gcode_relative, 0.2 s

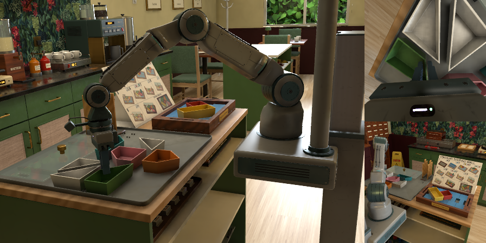R 508 420 43, -7 7 -100, 71 -69 -10, 13. Base. Camera -136 1302 493, 38 -88 -28, -92 -39 -4

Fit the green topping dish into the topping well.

G91 G1 X-0.3 Y-0.6 Z-2.5
